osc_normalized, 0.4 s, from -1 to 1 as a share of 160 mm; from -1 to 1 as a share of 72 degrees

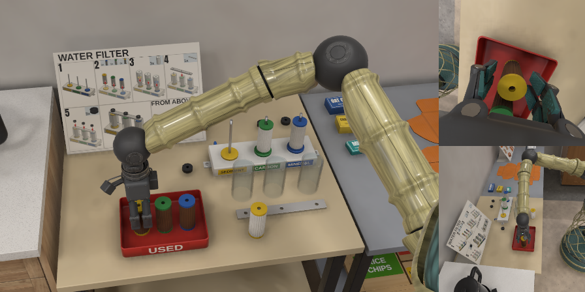R 803 -120 77, 0 0 -100, 75 -66 0, 66. Camera 135 426 1132, 44 -57 -70, -78 -63 2

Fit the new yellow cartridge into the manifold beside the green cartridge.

[-0.022, -0.010, 0.321, -0.007, 0.004, 0.000, -0.18]
